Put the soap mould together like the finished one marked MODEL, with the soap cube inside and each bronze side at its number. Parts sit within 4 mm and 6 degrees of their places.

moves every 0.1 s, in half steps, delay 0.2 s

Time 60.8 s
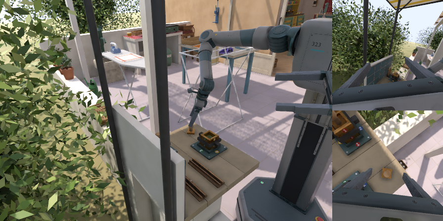C529 R535681529468594506518500598083e568565590 L582567390408512538533470589128e683633357

R503554499
R502544501
R502528501
hold
hold
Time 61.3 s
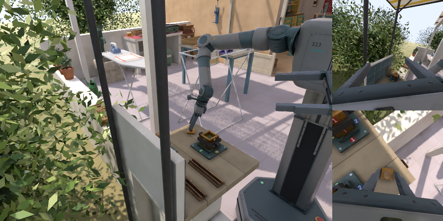C529 R535691529468595506518500598056e565570587 L582567390408512538533470589128e683633357

hold
R503500499499500502470
hold
hold
R503500499500500500500
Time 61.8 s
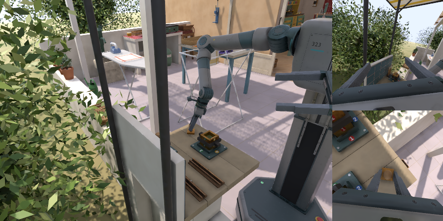C529 R535693529468594506518500598031e565571586 L582567390408512538533470589128e683633357

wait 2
R503474499
R505446496500504500500
R512416482500516500500
R525400463500530500500
R536398444500544500500e479490477
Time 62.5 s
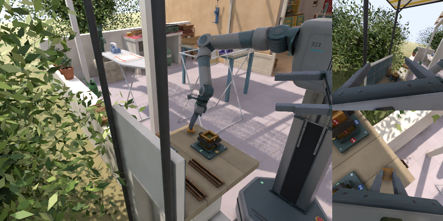C529 R535688529468594506519500598031e566569587 L582567390408512538533470589128e683633357

R542404429500552500500
R549420415500556500500
R556436407502556501500
R561456399501554503500
R564472393499550502500
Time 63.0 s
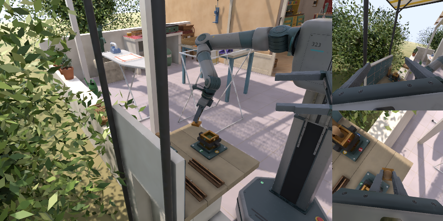C529 R543668515472595517552500586031e561568582 L582567390408512538533470589128e683633357

R560486396500544500500
R554496407500536500500
R542502428500526500500e471534408
R532504451499518502500e481520435
R517502473
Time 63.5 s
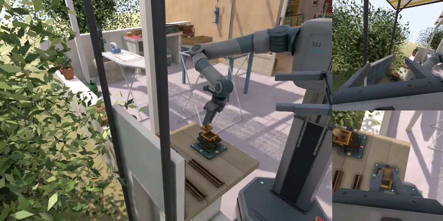C529 R556663492480594526578499562031e547580554 L582567390408512538533470589128e683633357

hold
hold
hold
R502512501
R502524501
R502532501
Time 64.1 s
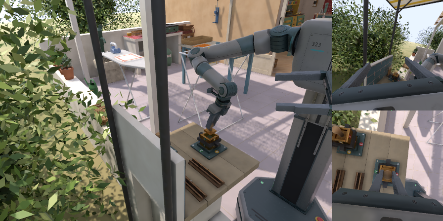C529 R557664489480594527581500559031e546581549 L582567390408512538533470589128e684633357

R503532499
R502530501
R502530501
R502528501
R503526499
